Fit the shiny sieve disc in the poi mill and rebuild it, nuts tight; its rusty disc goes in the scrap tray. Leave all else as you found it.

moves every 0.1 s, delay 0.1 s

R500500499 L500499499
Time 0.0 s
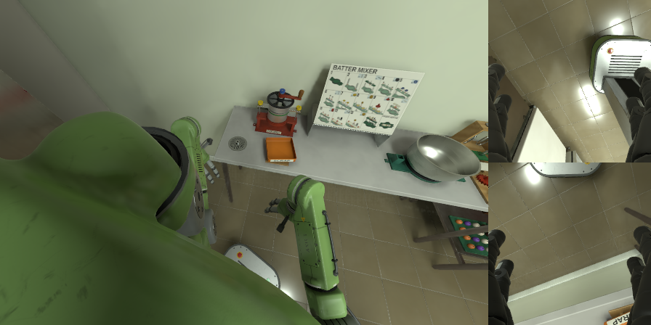C556 R538664297500600500420500560126t518426647i518574647m482574647r482426647e545620223 L451662350500600500580500440126t518574647i518426647m482426647r482574647e465626280 E537556

R503498499501500500500
R507494498502500499500
R516489498503500498500e501500495
R525483497505500496500e501500493
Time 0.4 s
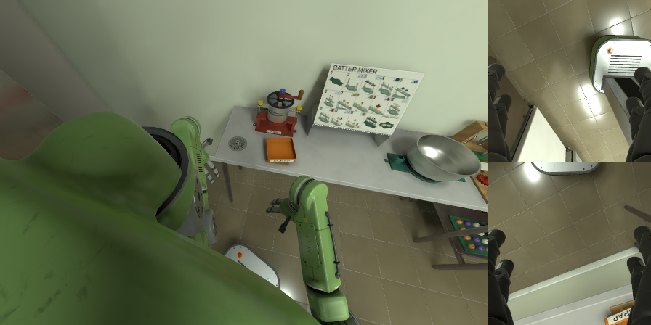C556 R541661297501600503420500560126t518426647i518574647m482574647r482426647e545619221 L451661350500600500580500440126t518574647i518426647m482426647r482574647e465625280 E537556

R533478497507500495500e501500491
R540474497508500495500e500502491 Le500499500
R543472496509500494500
R543471496509500493500
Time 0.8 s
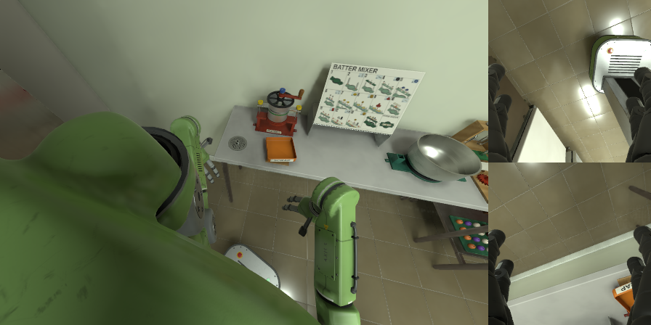C556 R558650297508598515420498560126t518426647i518574647m482574647r482426647e545619217 L451661350500600500580500440126t518574647i518426647m482426647r482574647e465624280 E537556

R543471496508500493500
R544471497508501493500
R543471497509501493500
R543471497509500493500
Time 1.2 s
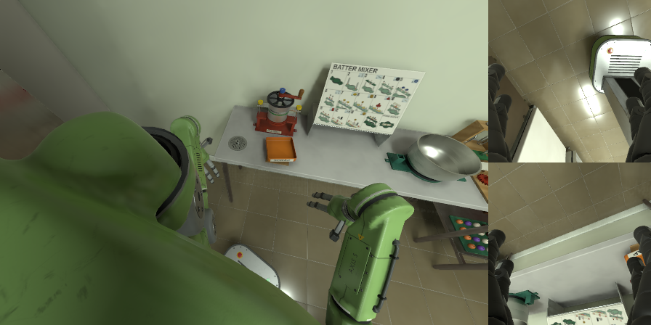C556 R580635296519594530420497560126t518426647i518574647m482574647r482426647e545618216 L451661350500600500580500440126t518574647i518426647m482426647r482574647e465624280 E537556

R540474497508500494500
R536477498507500495500
R527482498506500496500
R517488498504500497500
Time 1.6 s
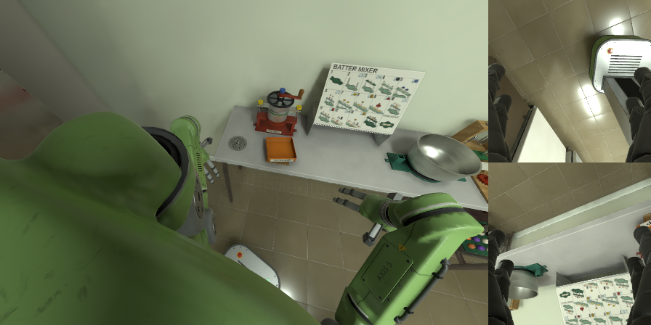C556 R594626295524589539419496559126t518426647i518574647m482574647r482426647e546618219 L451661350500600500580500440126t518574647i518426647m482426647r482574647e465624280 E537556

R508494498502501498500
R502498499
hold
R500500499
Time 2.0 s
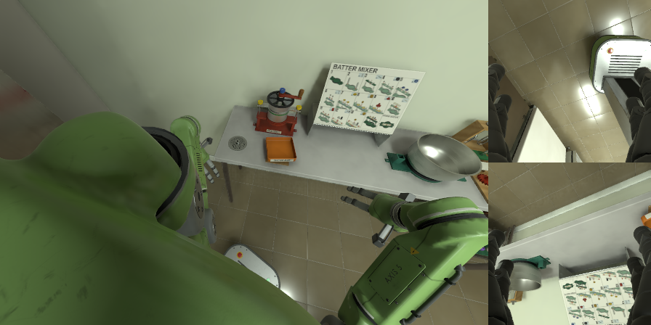C556 R595625295526588539420497559126t518426647i518574647m482574647r482426647e547618220 L451661350500600500580500440126t518574647i518426647m482426647r482574647e465624280 E537556

hold
B503500502
B510501508
R500500500 B519503516
B528504523
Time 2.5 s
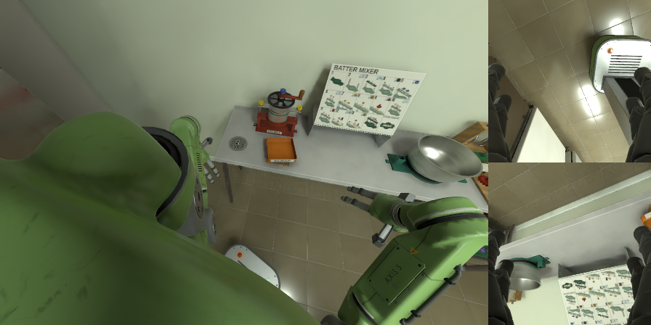C556 R596625296526588540420497559126t518426647i518574647m482574647r482426647e548618222 L451660351500600500580500440126t518574647i518426647m482426647r482574647e466625282 E537556

B536505530
B544507536
B550508541
B553509544
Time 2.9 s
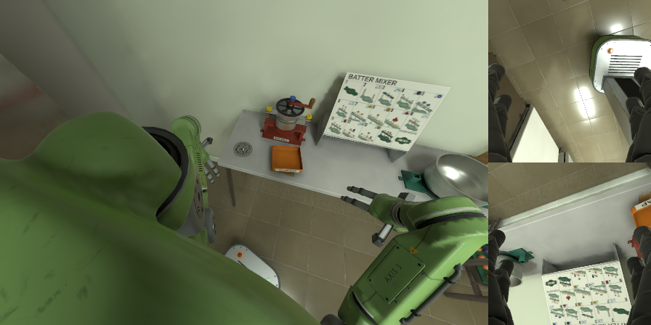C556 R595625296526588539420497559126t518426647i518574647m482574647r482426647e547618221 L451660351500600500580500440126t518574647i518426647m482426647r482574647e465624281 E537556

B555509546
B556510546
B555509546
B552509544
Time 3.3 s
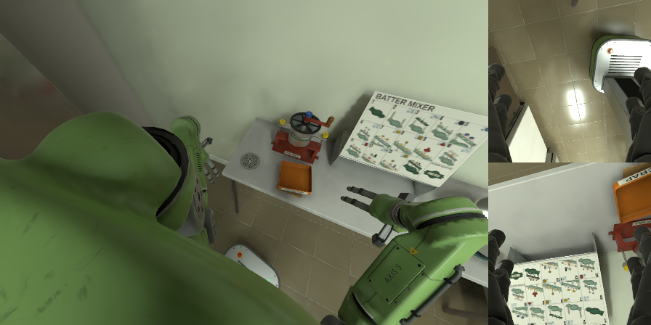C556 R595625295525588539420497560126t518426647i518574647m482574647r482426647e546618220 L450661350500600500580500440126t518574647i518426647m482426647r482574647e465624280 E537556

B549508540
B544507536
B537505531
B528504524
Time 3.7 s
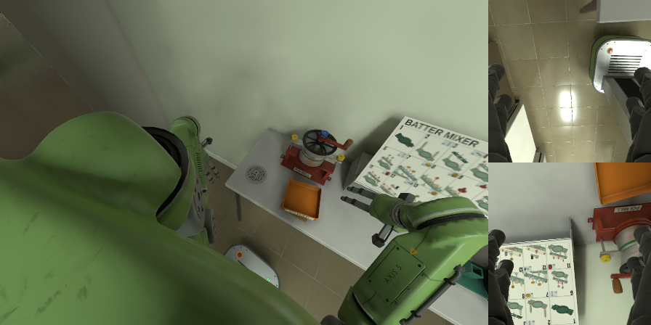C556 R595626295525588539420497560126t518426647i518574647m482574647r482426647e547618221 L450661350500600500580500440126t518574647i518426647m482426647r482574647e465624280 E537556

B519503516
B510502508
hold
hold
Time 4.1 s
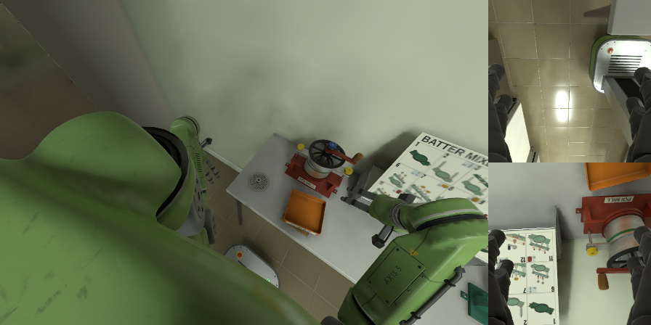C556 R595625294526588539420497560126t518426647i518574647m482574647r482426647e546618218 L450661349500600500580500440126t518574647i518426647m482426647r482574647e465624278 E537556

hold
hold
hold
hold
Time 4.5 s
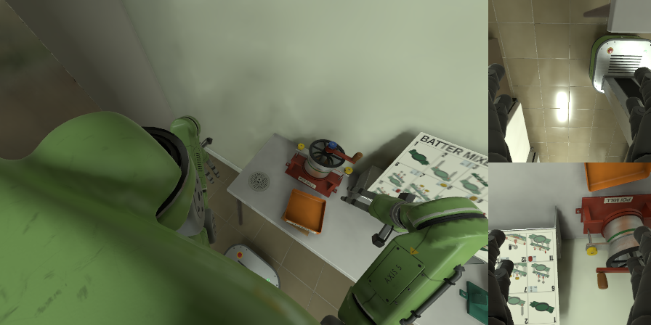C556 R595625296526588539420497559126t518426647i518574647m482574647r482426647e547618221 L451660351500600500580500440126t518574647i518426647m482426647r482574647e466624281 E537556

hold
hold
hold
E498500
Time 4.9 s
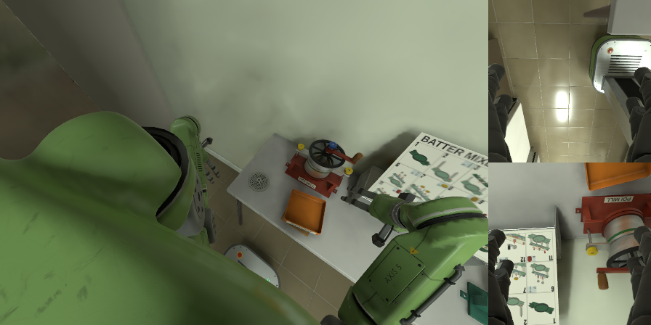C556 R595625295526588539420497560126t518426647i518574647m482574647r482426647e547618220 L451661350500600500580500440126t518574647i518426647m482426647r482574647e465624279 E537556

E481499
E452498
E418496
E394495
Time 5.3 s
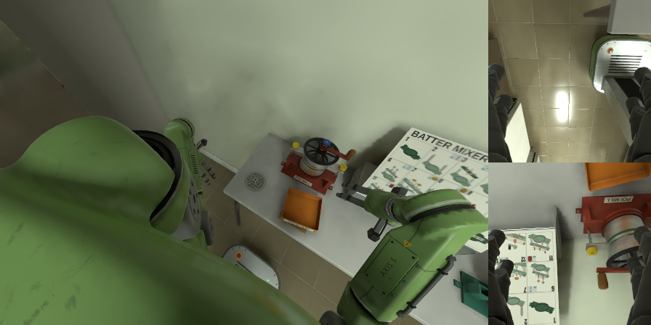C556 R584625311519588543411497545126t518426647i518574647m482574647r482426647e549618228 L432661341500600500589500454126t518574647i518426647m482426647r482574647e459625274 E527556

E388495
E402496
E433497
hold
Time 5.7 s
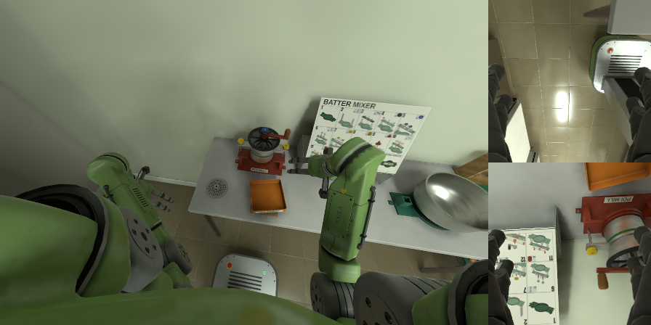C555 R549626338500588547400497507126t518426647i518574647m482574647r482426647e548618248 L397661307500600500600500493126t518574647i518426647m482426647r482574647e448625255 E504555

hold
hold
hold
hold
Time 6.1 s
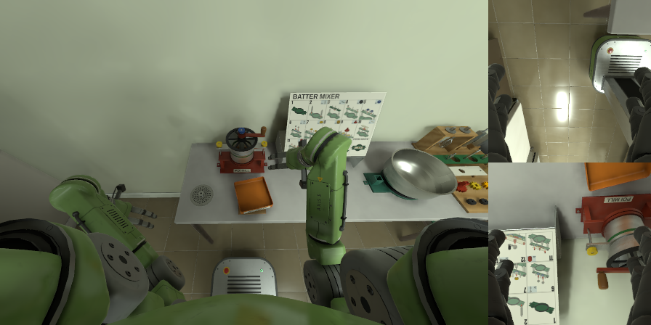C555 R540626342497588547400497499126t518426647i518574647m482574647r482426647e547618253 L392661298500600500600500501126t518574647i518426647m482426647r482574647e446625251 E500555

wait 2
Lt500503499i500497499m500497499r500503499
Lt500511494i500489495m500489495r500511495
Lt500520487i500479488m500479488r500521488
Lt500524483i500476484m500476484r500524484
Lt500517486i500481486m500481486r500519486
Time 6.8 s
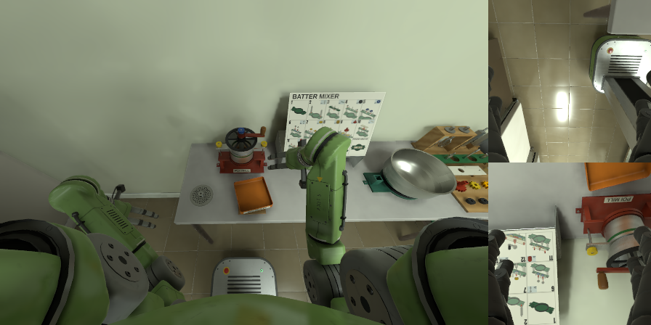C555 R540626342497588547400497499126t518426647i518574647m482574647r482426647e547618253 L392661298500600500600500501126t518592635i518409637m482409637r482591637e446625251 E500555

hold
hold
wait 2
Rt500497499i500503499m500503499r500497499
Rt500489494i500511494m500511494r500489494
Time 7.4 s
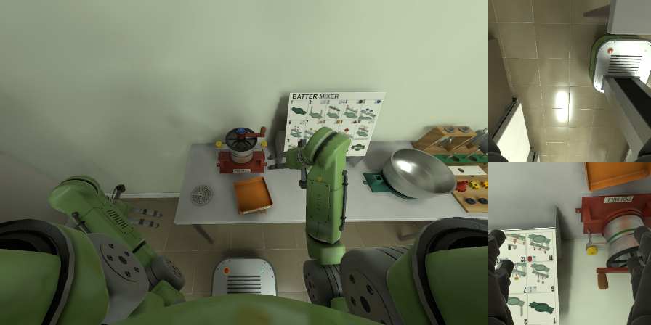C555 R540626342497588547400497499126t518425646i518575646m482575646r482425646e547618253 L392661298500600500600500501126t518601627i518398629m482398629r482602629e446625251 E500555

Rt500480487i500521488m500521488r500479488
Rt500476483i500525484m500525484r500475484
Rt500482485i500520486m500520486r500480486
Rt500491491
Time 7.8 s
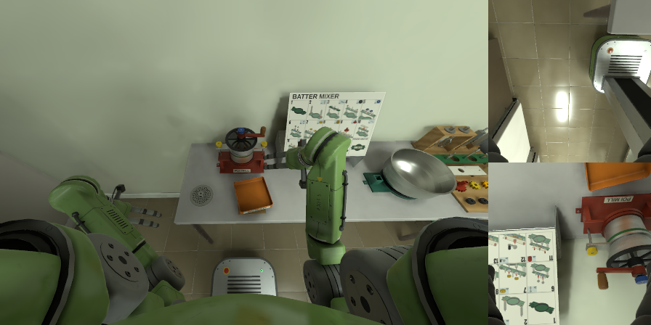C555 R540626342497588547400497499126t518400629i518600631m482600631r482400631e547618253 L392661298500600500600500501126t518601627i518398629m482398629r482602629e446625251 E500555

hold
hold
L502499501502501500500t500499501i500501501m500501501r500499501
L505498503503503500500t500493506i500508505m500508505r500492505
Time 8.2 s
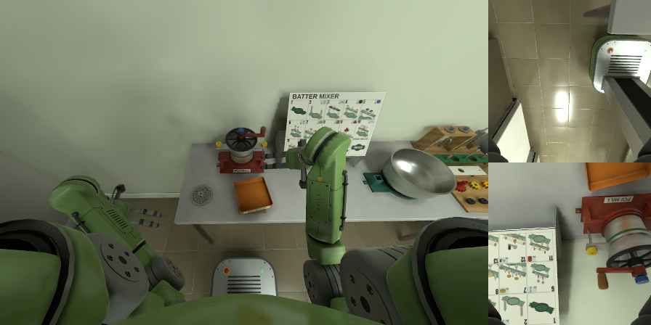C555 R540626342497588547400497499126t518400627i518603628m482603628r482397628e547618252 L392661299500600501600500500126t518601627i518398629m482398629r482602629e447625251 E500555

L510496507506506501500t500488510i500513509m500513509r500487509
L514494511509508502500i500513508m500513508r500487508
L501499499500500500500t500488508i500511507m500511507r500489507
Lt500487509i500509506m500509506r500491506
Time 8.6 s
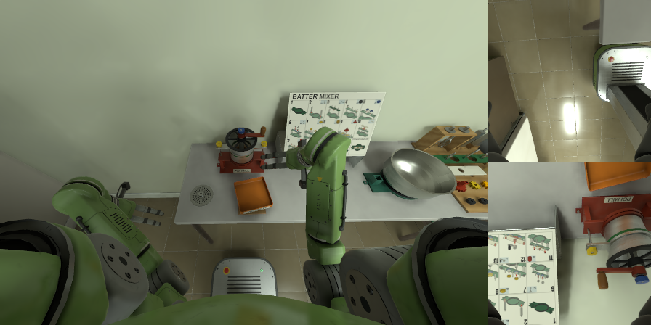C555 R540626342496588547400497499126t518400627i518603628m482603628r482397628e547618253 L394660300499600505600501496126t518587639i518413638m482413638r482587638e448627250 E500555

L497501497t500488507i500511507m500511507r500489507
Lt500490506i500512507m500512507r500488507
Lt500491503i500513505m500513505r500487505
Li500512503m500512503r500488503
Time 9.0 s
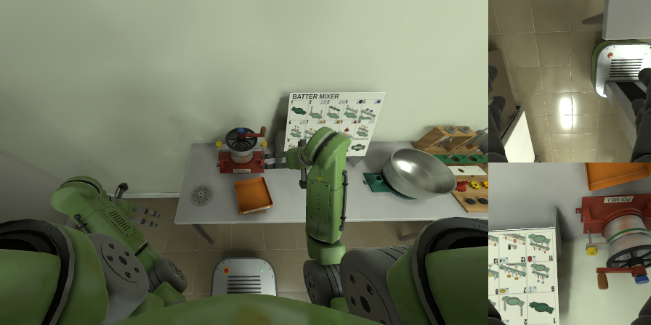C555 R540626342497588547400497499126t518400627i518603628m482603628r482397628e547618252 L394660300500600505600501496126t518575646i518424645m482424645r482576645e448626250 E500555

Lt500495501i500510501m500510501r500490501
Li500511501m500511501r500489501
Lt500496500i500513500m500513500r500487500
Lt500494500i500512500m500512500r500488500
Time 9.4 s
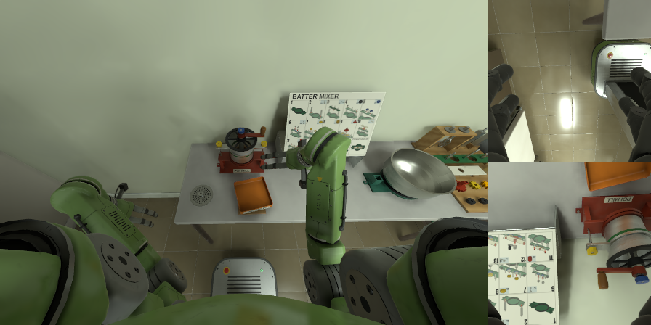C555 R540626342497588547400497499126t518400627i518603628m482603628r482397628e547618253 L394660300500600505600501496111t518568647i518441647m482441647r482559647e447626250 E500555

Lt500489500i500512500m500512500r500488500
Lt500490500i500512500m500512500r500488500
Lt500490500i500512500m500512500r500488500
Lt500492500i500512500m500512500r500488500
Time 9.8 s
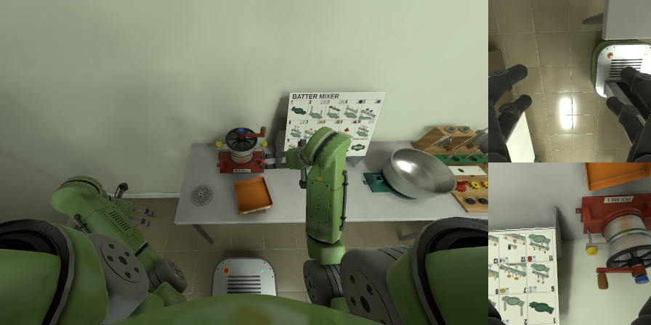C555 R540626342497588547400497499126t518400627i518603628m482603628r482397628e547618253 L394660300500600505600501496085t518556647i518455647m482455647r482545647e448626250 E500555

Lt500491500i500512500m500512500r500488500
Lt500490500i500512500m500512500r500488500
Lt500490500i500511500m500511500r500489500
Lt500490500i500505500m500505500r500495500
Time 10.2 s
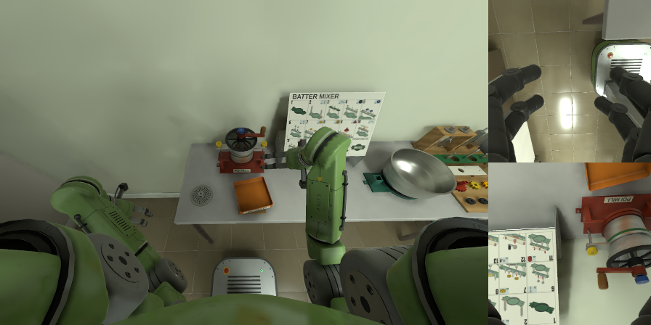C555 R540626342497588547400497499126t518400627i518603628m482603628r482397628e547618253 L394660300500600505600501496063t518545647i518466647m482466647r482534647e448626250 E500555

Lt500490500i500504500m500504500r500496500
Lt500488500
Lt500497499i500506499m500506499r500494499
Lt500487497i500522494m500522494r500478494
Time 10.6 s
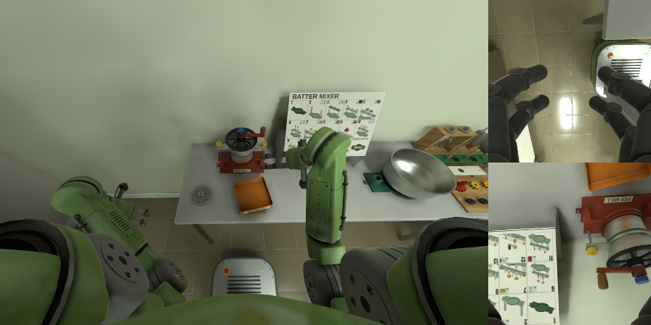C555 R540626342497588547400497499126t518400627i518603628m482603628r482397628e547618253 L394660300500600505600501496046t518534646i518472646m482472646r482528646e448626250 E500555

Lt500497500i500501500m500501500r500499500
Lt500490499i500509498m500509498r500491498
Lt500502502i500489503m500489503r500511503e499503501
Lt500502501
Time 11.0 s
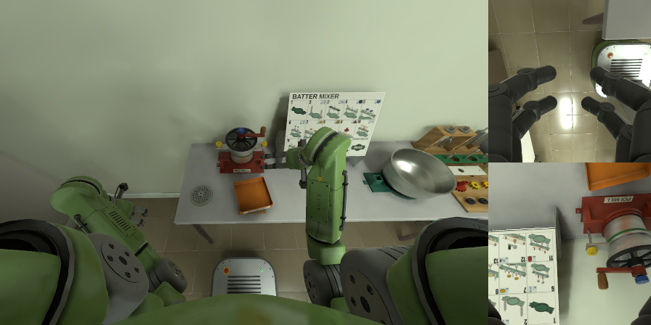C555 R540625342497588547400497499126t518400627i518603628m482603628r482397628e547618253 L394660300500600505600500496030t518526646i518479645m482479645r482521645e447627250 E500555

L503498502501502500500i500491502m500491502r500509502
L507497505503504501500
L500499499500500500500
L497500496
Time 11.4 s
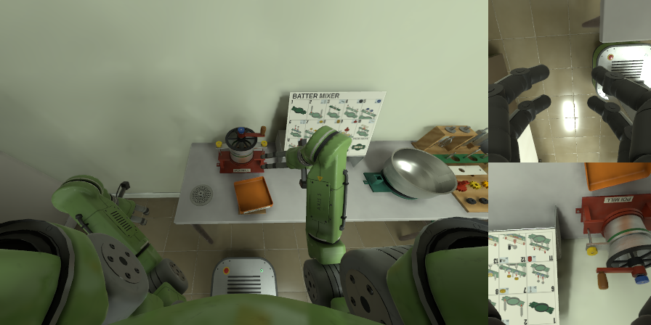C555 R540625342497588547400497499126t518400627i518603628m482603628r482397628e547618253 L394659301500600505600501495043t518530647i518471647m482471647r482529647e447627250 E500555

hold
hold
hold
L500500500
L500500505500502501500
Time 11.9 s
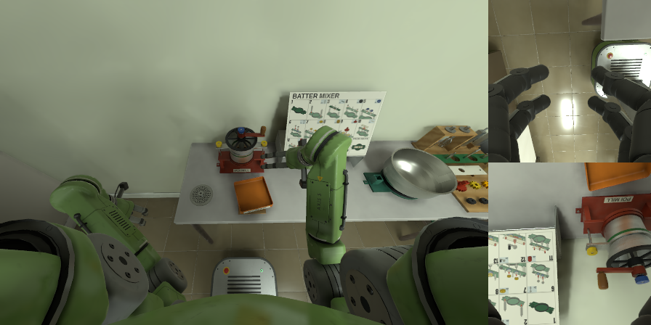C555 R540625342497588547400497499126t518400627i518603628m482603628r482397628e547618253 L395659301500600505600501495043t518530647i518471647m482471647r482529647e447627250 E500555

L499500511501504501500
L497500522501508502500e490500510
L495500533501512503500e486499517
L493500543502515504500e483501522
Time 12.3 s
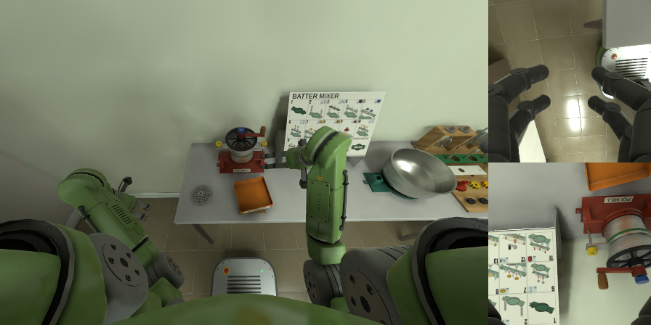C555 R540625342496588547400497499126t518400627i518603628m482603628r482397628e547618253 L393660313497600506598504480043t518530647i518471647m482471647r482529647e443627255 E500555

Re500500501 L493500548503518504500e482503527
L497498548503519504500
L501497545502518504500
L505495543502518504500
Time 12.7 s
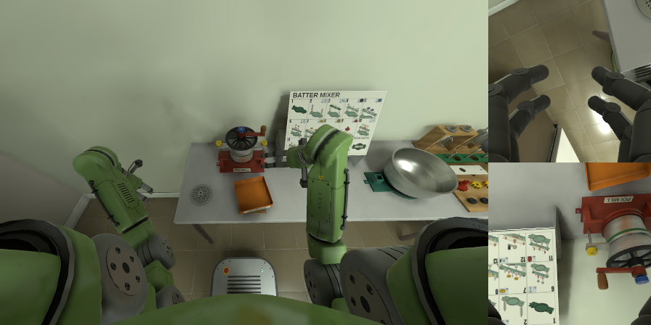C555 R540624342497588547400497499126t518400627i518603628m482603628r482397628e547617252 L392658334494599510589510455043t518530647i518471647m482471647r482529647e436626267 E500555

L509494540502519503500
L514492537502519503500
L519491534501519503500
L524489531501519502500
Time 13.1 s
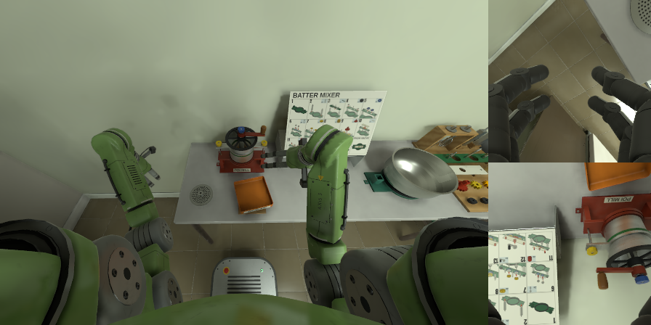C555 R540624342497588547400497499126t518400627i518603628m482603628r482397628e547617252 L398655350493599512571514431043t518530647i518471647m482471647r482529647e434623277 E500555

L528487528500519502500
L532486525500518501500
L537485523499518501500
L541483520498519501500
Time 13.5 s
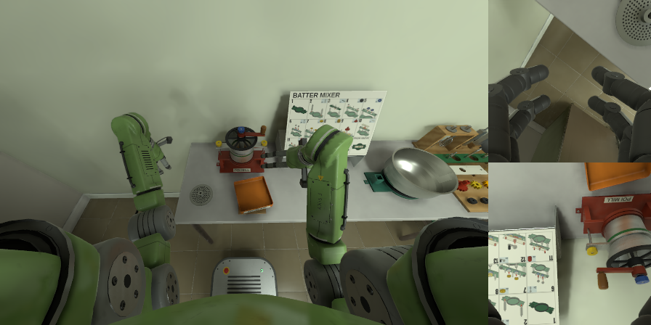C555 R540624342497588547400497499126t518400627i518603628m482603628r482397628e547617252 L411650360494599513552514416043t518530647i518471647m482471647r482529647e437619285 E500555

L544482518498519500500
L545482517498518500500
L545482517498518500500e514480516
Re500499499 L545481517498518500500e515478516
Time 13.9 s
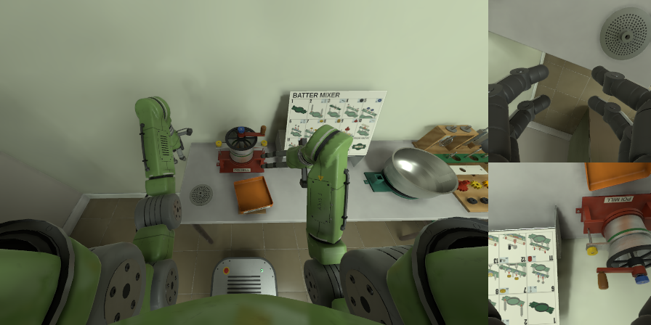C555 R540625342497588547400497499126t518400627i518603628m482603628r482397628e547617252 L430643369497599510526511404043t518530647i518471647m482471647r482529647e442611292 E500555

L546482516498518500500
L546483516498519500500
L545482517498519500500
L545481517498518500500
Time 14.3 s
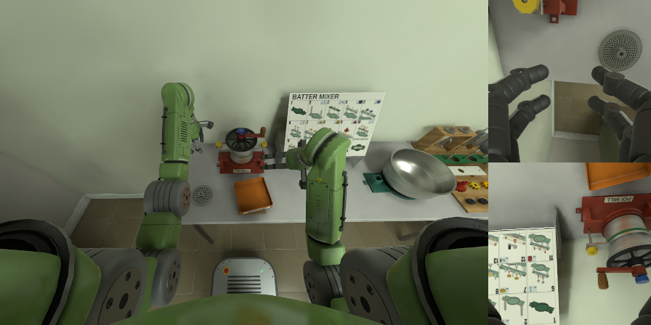C555 R540626342497588547400497499126t518400627i518603628m482603628r482397628e547618252 L450637377498600507498507400043t518530647i518471647m482471647r482529647e450603300 E500555

L545481517498518499500
L545481517498518499500
L545481517499519500500
L545482517499519500500
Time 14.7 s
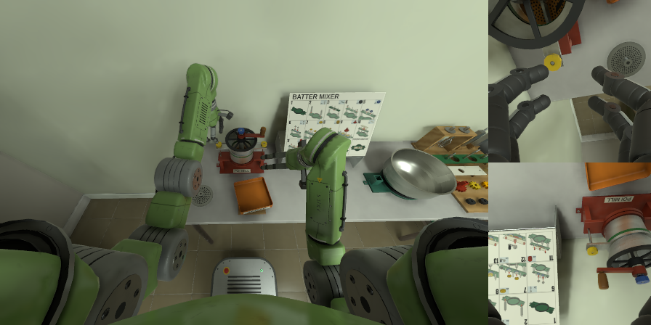C555 R540626341497588547400497499126t518400627i518603628m482603628r482397628e547618252 L473628386500600503467503406043t518530647i518471647m482471647r482529647e459592310 E500555

L544482516498518500500
L540483514499516500500
L534486512499514500500
L523490508500510500500
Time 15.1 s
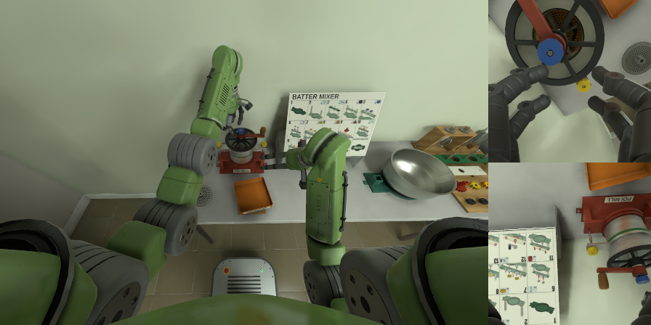C555 R540626341497588547400497499126t518400627i518603628m482603628r482397628e547618251 L488622391499600500447499415043t518530647i518471647m482471647r482529647e468580319 E500555

L513493504500506499500
L504497501
hold
hold
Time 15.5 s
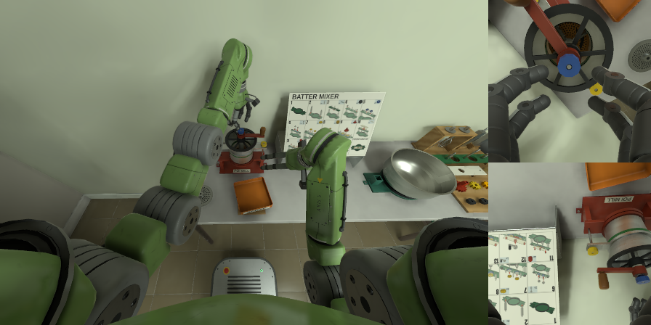C555 R540626341496588547400497499126t518400627i518603628m482603628r482397628e547618251 L492621393500600499443499418043t518530647i518471647m482471647r482529647e470577321 E500555

L499499499
hold
hold
hold
hold
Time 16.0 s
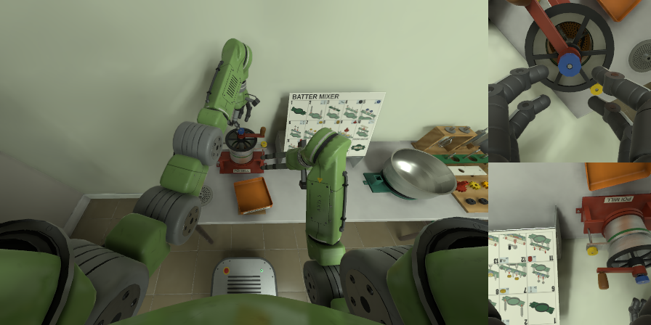C555 R540626341496588547400497499126t518400627i518603628m482603628r482397628e547618251 L492621393500600500443500418043t518530647i518471647m482471647r482529647e470577321 E500555

L498499497
hold
L498499498
hold
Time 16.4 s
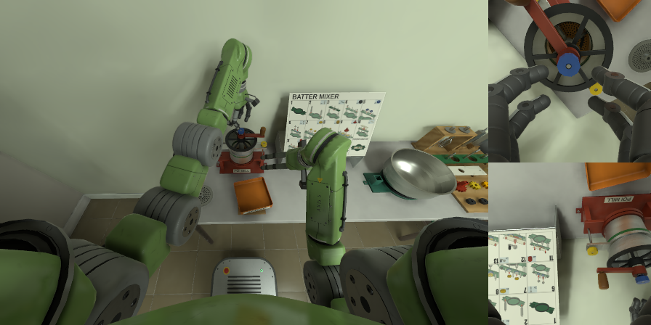C555 R540626341496588547400497499126t518400627i518603628m482603628r482397628e547618251 L491620393500600500443500418043t518530647i518471647m482471647r482529647e470577321 E500555

hold
hold
L499503499501499500500
L498507499501498500500
L497513499500496500500
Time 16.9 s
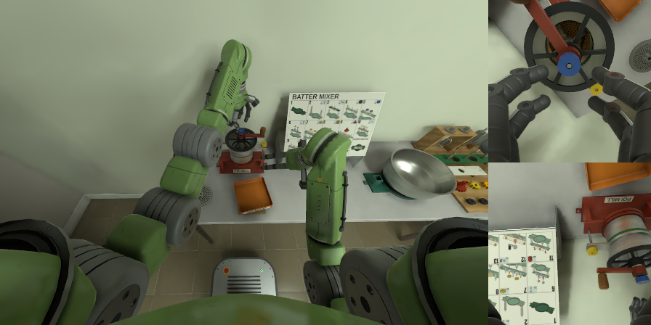C555 R540626341496588547400497499126t518400627i518603628m482603628r482397628e547618251 L491622393500600500444500417043t518530647i518471647m482471647r482529647e470579321 E500555

L496517501500495500500
L496518501500496500500
L498515500
L499512499
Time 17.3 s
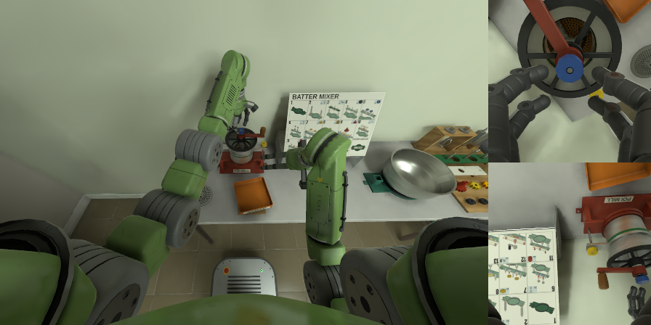C555 R540626341496588547400497499126t518400627i518603628m482603628r482397628e547618251 L490630394500600500449500414043t518530647i518471647m482471647r482529647e470584321 E500555

L499508498
L499504497
hold
hold
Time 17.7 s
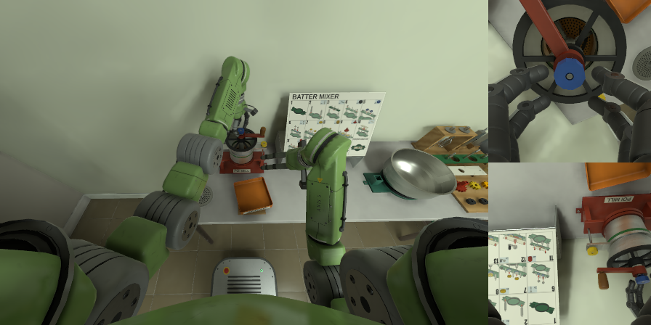C555 R540626341496588547400497499126t518400627i518603628m482603628r482397628e547618251 L490632394500600500449500414043t518530647i518471647m482471647r482529647e469587321 E500555

Lt500497500i500503500m500503500r500497500
Lt500491500i500509500m500509500r500491500
Lt500488500i500512500m500512500r500488500
Lt500487500i500512500m500512500r500488500
Lt500496499i500507498m500507498r500493498
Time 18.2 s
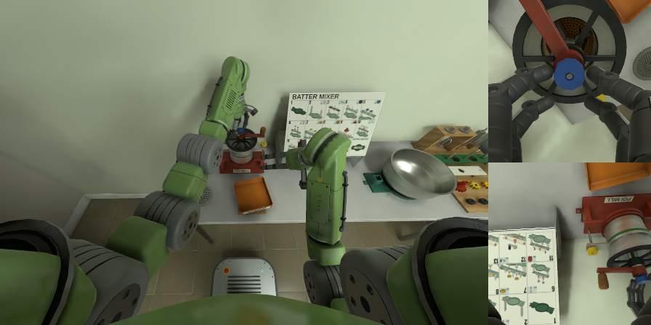C555 R540626341496588547400497499126t518400627i518603628m482603628r482397628e547618251 L490632394500600500449500414026t518520647i518478648m482481647r482519647e469587321 E500555

Lt500484493i500525489m500522490r500478490
Lt500472484i500541476m500535478r500465478
Lt500468481i500546470m500536475r500464475
L499498498500498500500t500465480i500549468m500531479r500469479
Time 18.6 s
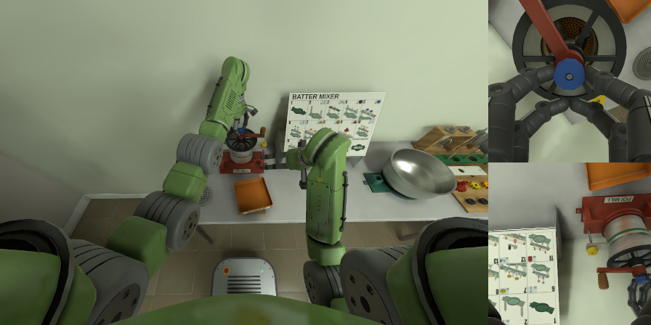C555 R540626341496588547400497499126t518400627i518603628m482603628r482397628e547618251 L490632393500600500449500414023t519518646i518480646m482495640r482505640e469587321 E500555

L499498498500492500500
L499498497500486500500
L498498496500484500500
L498498497501483500500
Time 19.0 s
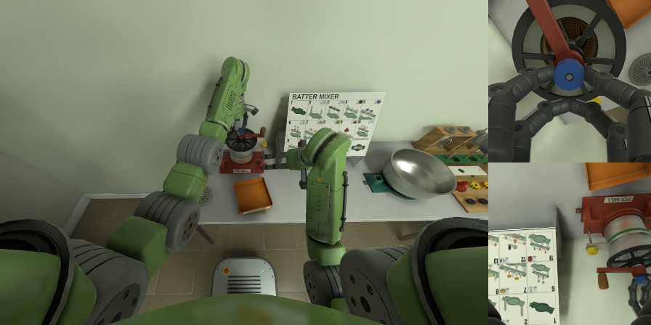C555 R540626341496588547400497499126t518400627i518603628m482603628r482397628e547618251 L490632393500600500462500408022t518518646i518480646m482495641r482505641e469588321 E500555

L498498496501482500500
L498498496500481500500
L498498496500481499500
L498498496500482499500
